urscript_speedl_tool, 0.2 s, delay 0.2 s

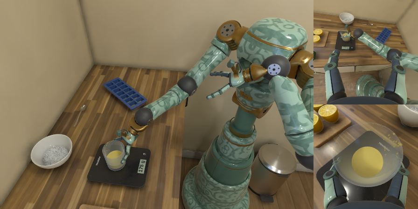R -150 678 463, -60 64 -49, -64 -1 77, 79, tips 0 -43 97, 0 47 97. L 163 394 512, -80 53 29, 25 -14 96, 83, tips 0 50 96, 0 -49 97. Camera 757, 0 68 73, 100 0 0

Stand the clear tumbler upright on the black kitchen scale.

speedl(in_tool([0.012, 0.001, -0.142, 0.00, 0.00, 0.00]), a=5) # right
rq_move(0) # right
set_thumb([0.000, 0.000, 0.000]) # right
set_index([0.000, 0.000, 0.000]) # right
speedl(in_tool([0.000, 0.000, 0.000, 0.00, 0.00, 0.00]), a=5) # left
rq_move(0) # left
set_thumb([0.000, 0.000, 0.000]) # left
set_index([0.000, 0.000, 0.000]) # left
